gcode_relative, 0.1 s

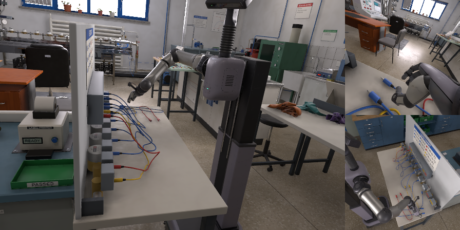R 485 -412 888, 53 -5 -85, -9 -100 0, 12, tips 14 22 90, 14 57 92, 5 36 62, -9 34 56. Base. Camera 643 1133 1352, -28 -90 -32, -96 26 10

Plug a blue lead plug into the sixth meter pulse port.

G91 G1 X2.7 Y-0.8 Z-2.6 A0.0 B0.0 C0.3 S12.2
